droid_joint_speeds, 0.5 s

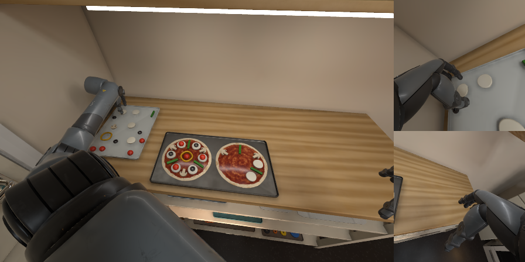R joints 36 85 -20 125 -113 80 -125, 488 -223 1094, 0 0 -100, 99 -12 0, 96, tips 17 -13 122, 29 106 123, 6 107 125, -18 107 121. L joints -10 55 29 74 41 -61 19, 379 785 913, 0 -2 -100, -66 -75 2, 32, tips 17 -13 124, 27 -80 125, 6 -44 74, -13 -40 67. Torso joints 698. Base. Head 38 48. Camera 112 49 1451, 53 41 -74, 62 -79 0

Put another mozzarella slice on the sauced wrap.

[0.00, 0.00, 0.00, 0.00, 0.00, 0.00, 0.00, 0.00, 0.000, 0.000, 0.000, 0.000, 0.000, 0.000, 0.000, 0.000, 0.000, 0.000, 0.000, 0.000, 0.11, 0.03, -0.06, -0.22, -0.04, 0.08, 0.02, 0.67, 0.000, 0.000, 0.000, 0.000, 0.000, 0.000, 0.000, 0.000, 0.000, 0.000, 0.000, 0.000, 0.000, 0.000, 0.000, 0.000, 0.00, 0.00]
